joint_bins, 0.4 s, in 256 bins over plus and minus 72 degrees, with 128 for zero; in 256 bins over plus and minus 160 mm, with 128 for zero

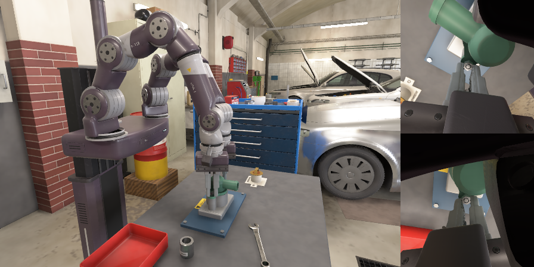R joints 0 26 33 101 1 21 -105, 411 -190 96, 0 0 -100, 97 24 0, 12. L joints -37 38 29 77 -1 36 -39, 421 -78 96, 1 0 -100, -97 -24 -1, 12. Torso joints 792. Base. Camera 545 -829 433, -25 94 -23, 97 25 -2

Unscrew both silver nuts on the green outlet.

127 130 127 125 128 131 72 0 127 128 128 128 128 128 187 0 128 128 128 128
